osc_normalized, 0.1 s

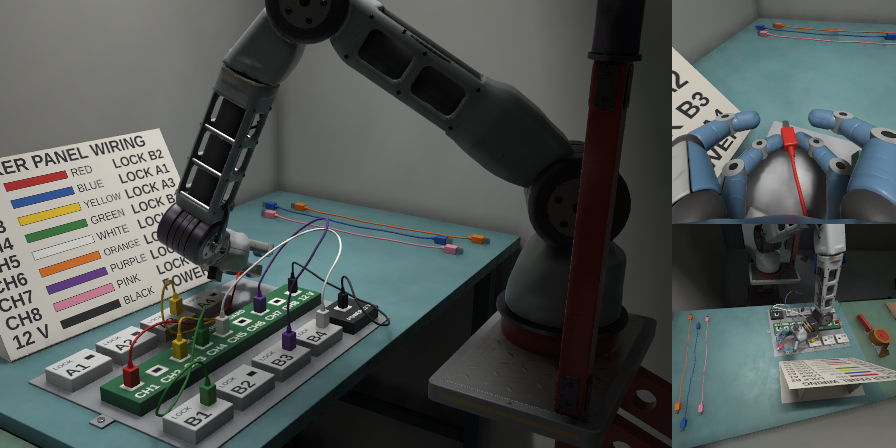R 862 -8 44, 30 -81 -50, -94 -34 -3, 46, tips 18 -31 130, 18 32 130, -18 19 147, -18 -8 142. Base. Camera 50 986 533, 50 -81 -31, -85 -53 1

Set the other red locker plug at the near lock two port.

[-0.031, 0.053, 0.151, 0.094, -0.074, 0.099, 0.27, 0.000, 0.000, 0.000, 0.000, 0.000, 0.000, 0.000, 0.000, 0.000, 0.000, 0.000, 0.000, 0.000, 0.000, 0.000]
